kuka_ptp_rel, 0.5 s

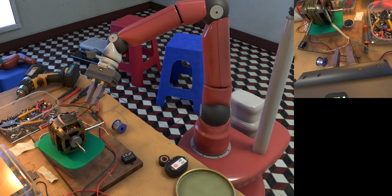R joints 137 12 94 115 45 49 92, 457 -227 90, 73 25 -63, 32 -95 -1, 19. Torso joints 131. Camera 846 532 673, -53 -63 -57, -76 65 -2

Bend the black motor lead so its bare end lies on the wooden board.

PTP_REL {A1 19.56, A2 7.41, A3 17.33, A4 6.84, A5 -14.31, A6 -14.91, A7 19.78}
GRIP(22.2)
